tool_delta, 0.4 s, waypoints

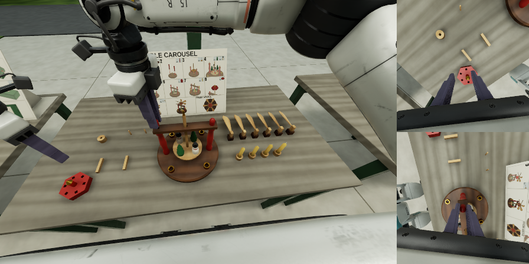R -130 292 273, 0 100 0, 16 0 99, 17. L -429 353 194, 0 100 0, 91 0 -41, 46. Base. Head -6 52. Camera 501, 0 78 62, 100 0 0

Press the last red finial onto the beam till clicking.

R499501510500500500484 L500500500 B500500500
